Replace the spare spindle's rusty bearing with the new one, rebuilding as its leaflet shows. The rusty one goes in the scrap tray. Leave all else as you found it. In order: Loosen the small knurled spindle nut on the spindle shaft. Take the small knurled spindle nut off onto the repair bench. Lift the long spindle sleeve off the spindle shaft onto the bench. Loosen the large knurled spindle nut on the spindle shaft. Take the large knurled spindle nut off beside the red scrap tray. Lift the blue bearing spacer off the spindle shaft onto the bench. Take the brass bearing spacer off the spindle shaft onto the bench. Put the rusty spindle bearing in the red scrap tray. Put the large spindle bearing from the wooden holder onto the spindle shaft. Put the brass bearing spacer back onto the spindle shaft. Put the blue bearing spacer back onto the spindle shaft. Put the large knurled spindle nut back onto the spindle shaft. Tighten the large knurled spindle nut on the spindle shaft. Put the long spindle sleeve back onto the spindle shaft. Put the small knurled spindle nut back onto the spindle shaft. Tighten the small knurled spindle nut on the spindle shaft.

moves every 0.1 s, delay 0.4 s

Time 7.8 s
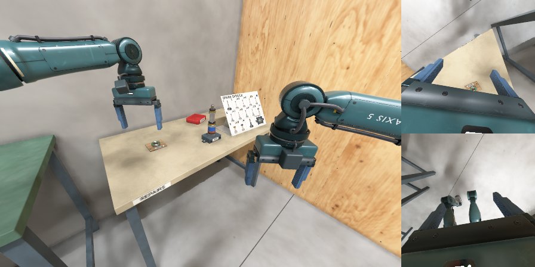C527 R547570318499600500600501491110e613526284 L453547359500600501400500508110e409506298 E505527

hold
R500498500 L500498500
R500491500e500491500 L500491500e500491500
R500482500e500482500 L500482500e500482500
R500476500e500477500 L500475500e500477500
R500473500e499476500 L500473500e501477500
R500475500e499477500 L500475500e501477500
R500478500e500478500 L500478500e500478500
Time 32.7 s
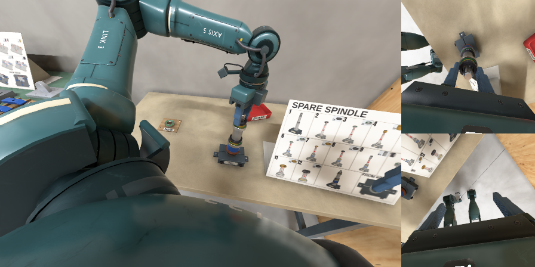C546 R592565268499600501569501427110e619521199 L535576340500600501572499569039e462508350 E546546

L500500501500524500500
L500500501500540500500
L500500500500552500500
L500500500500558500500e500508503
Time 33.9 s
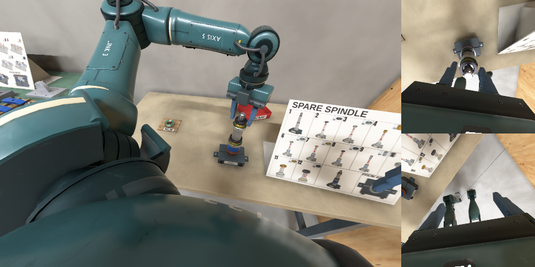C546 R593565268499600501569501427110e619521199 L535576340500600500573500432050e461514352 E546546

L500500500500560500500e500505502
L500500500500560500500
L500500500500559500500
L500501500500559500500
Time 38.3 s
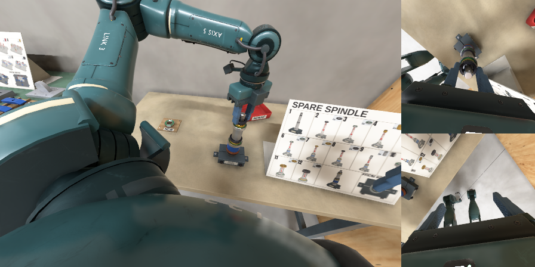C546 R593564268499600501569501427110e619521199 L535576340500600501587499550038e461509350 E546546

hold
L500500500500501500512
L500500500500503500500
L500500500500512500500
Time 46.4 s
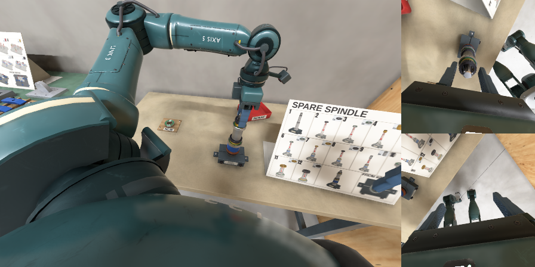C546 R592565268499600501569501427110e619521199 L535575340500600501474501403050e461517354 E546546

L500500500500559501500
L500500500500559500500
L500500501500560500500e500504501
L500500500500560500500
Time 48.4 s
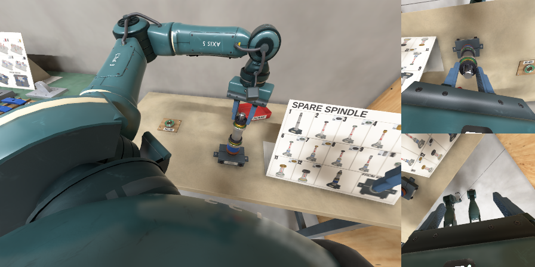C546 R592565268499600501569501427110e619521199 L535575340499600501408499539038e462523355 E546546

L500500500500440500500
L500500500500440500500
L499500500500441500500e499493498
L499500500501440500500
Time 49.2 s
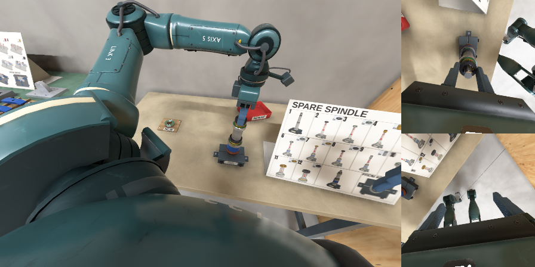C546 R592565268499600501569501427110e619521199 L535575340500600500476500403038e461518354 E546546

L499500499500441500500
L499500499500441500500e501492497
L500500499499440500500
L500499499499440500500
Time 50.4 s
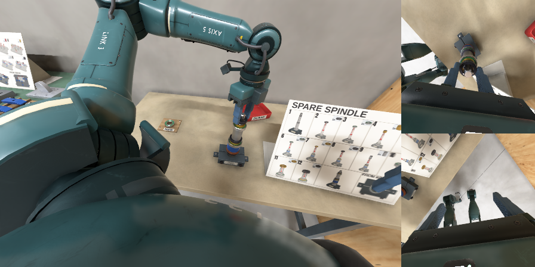C546 R592565268499600501569501427110e619521199 L535575340500600501580499561038e461509350 E546546

L500492500500503500500
L500483500500506500500
L500471500500512500500
L499463502500517500500
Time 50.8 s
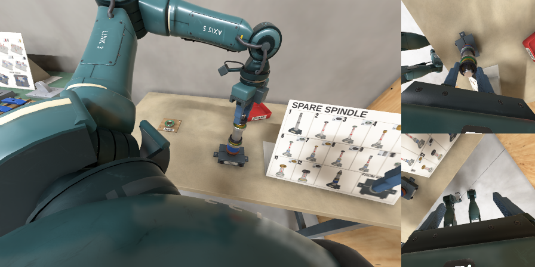C546 R592565268499600501569501427110e619521199 L535575340500600501572499569038e461508350 E546546

L497467511500518500500
L495477522500517500500
L492490536500515501500e492504501
L489500547500513500500e491509503
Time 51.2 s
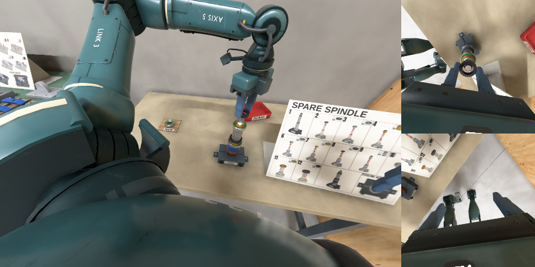C546 R592565268499600501569501427110e619521199 L535566340500600501581499559038e461507349 E546546

L488507551500513500500e492513505
L487512551500515500500e495514506
L488517551501516500500
L489521548501516500500
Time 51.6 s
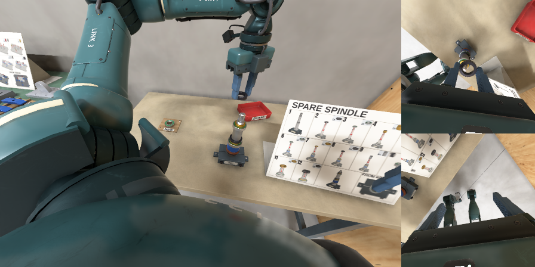C546 R592565268499600501569501427110e619521199 L533558352500600500592500539038e458506349 E546546

L489527545501517500500
L490533542501518500500
L492538538501518500500
L493542533501517500500
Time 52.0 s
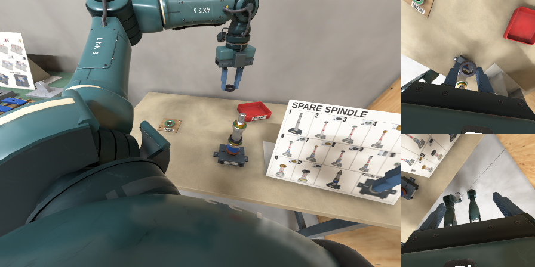C546 R592565268499600501569501427110e619521199 L528563373500600500598500518038e455512351 E546546

L494546528501517500500
L494549523501517500500
L496551518500516500500e510519504
L497552514500516500500
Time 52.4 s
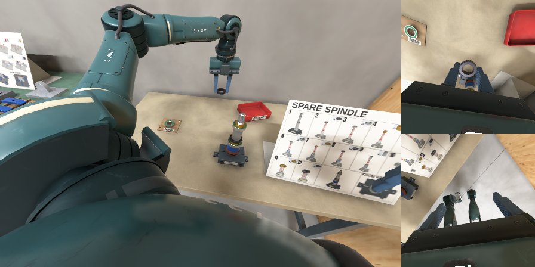C546 R592565268499600501569501427110e619521199 L524577390500600500600500493038e457519354 E546546

L499552511501515500500
L498553508501514500500
L499551505500513499500
L500545503500511499500
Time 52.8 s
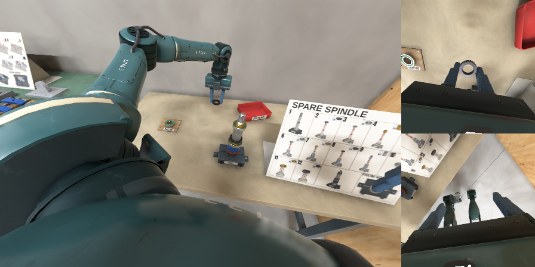C546 R593565268499600501569501427110e619521199 L522598399499600500595501469038e461528356 E546546

L500533501500508500500
L500521500501504500500
L500513500
L500509500
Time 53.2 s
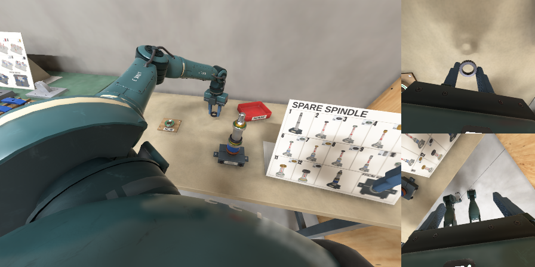C546 R593565268499600501569501427110e619521199 L521620402500600500587500451038e466538357 E546546

hold
L500502500
hold
hold
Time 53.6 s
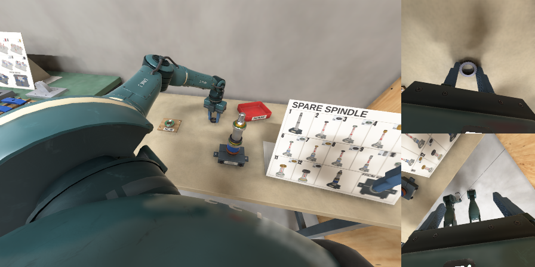C546 R593565268499600501569501427110e619521199 L521629403500600501584501446038e468544357 E546546

L500502500500500500515
hold
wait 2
L499497498501503500509
L497493494503508498500
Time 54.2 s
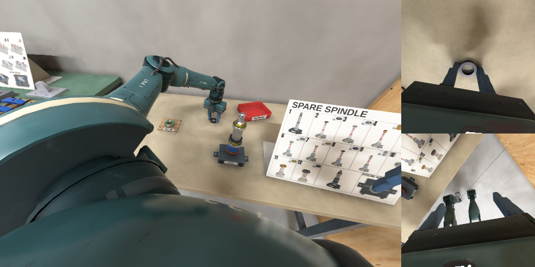C546 R592565268499600501569501427110e619521199 L521629403500600501584500446046e469544357 E546546

L496487489505514496500
L495482483507520493500
L497479478508524491500e458482495
L499479475508526490500e459488493
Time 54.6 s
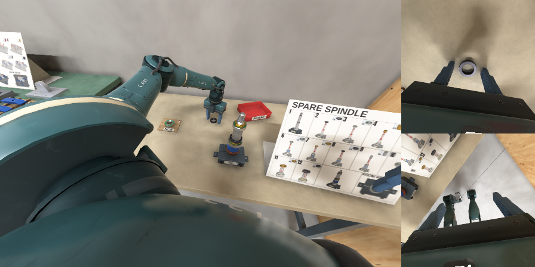C546 R592565268499600501569501427110e619521199 L521629402500600502582501443062e468544357 E546546

L502479475507526490500
L503480474505526489500
L504480474504526489500
L505482473503525489500
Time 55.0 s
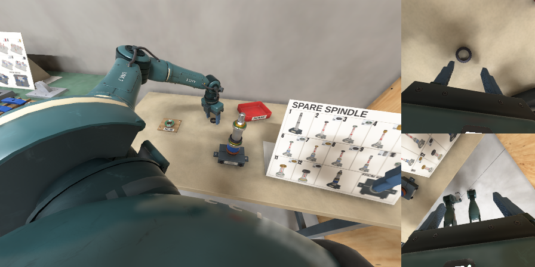C546 R593565268499600501569501427110e619521199 L519621395513599510562500422062e453538356 E546546

L506482473502525488500
L507483473501525487500
L507483473500526487500
L507482473499526488500
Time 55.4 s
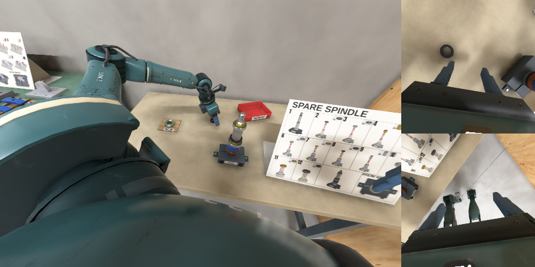C546 R593564268499600501569501427110e619521199 L520612384532594510528501404062e438537352 E546546

L507482472498526488500
L507483472497526488500
L507483473496526488500
L507482473494526488500
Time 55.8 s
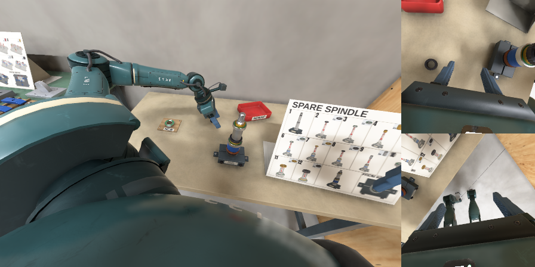C546 R593564268499600501569501427110e619521199 L523605372550587496491500400062e428539348 E546546

L507482472493526489500
L507482472493526490500e515497507
L506484476493522491500e516497508
L505489483495516494500e514498507
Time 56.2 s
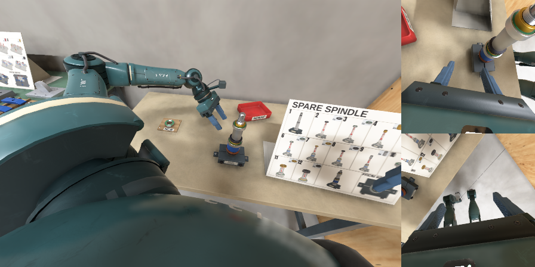C546 R592564268499600501569501427110e619521199 L526598360558577471455500411062e426540347 E546546

L503494490497510497500
L501496495498506499500
L500498497
L500500499499501500500
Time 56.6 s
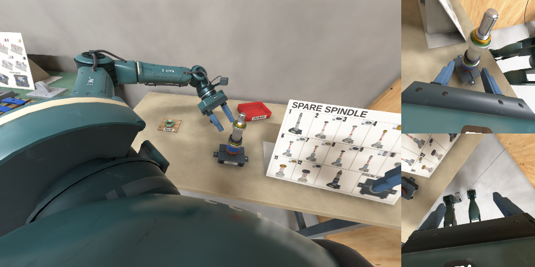C546 R592565268499600501569501427110e619521199 L528591350553565445428500430062e431539350 E546546

hold
hold
hold
hold
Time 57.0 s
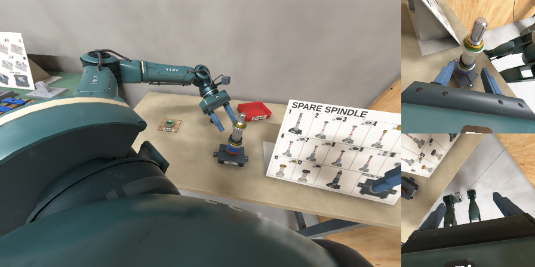C546 R592565268499600501569501427110e619521199 L529589348550562440423499436062e434539351 E546546

L503502496
L508503491500500499500
L513505485
L516506482
L515505484
L511504488
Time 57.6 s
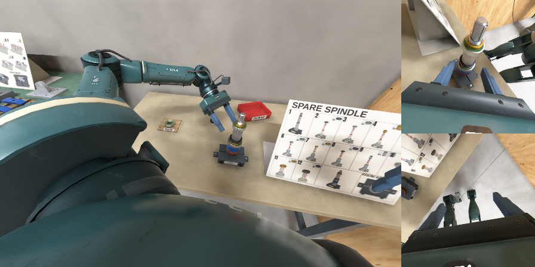C546 R593565268499600501569501427110e619521199 L529590347550562439423499436062e434540351 E546546

L505502494
hold
hold
L500500500500500500460
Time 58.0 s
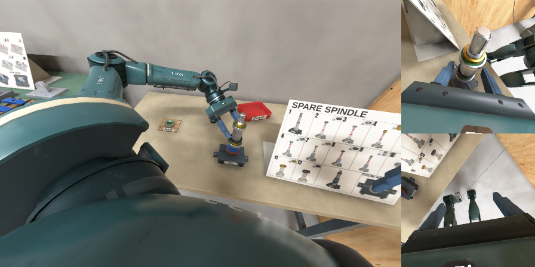C546 R592565268499600501569501427110e619521199 L535592341550562439423500436062e438540352 E546546

L500500500500500500460
L500500500500500500460
L500500500500500500460
L500500500500500500460
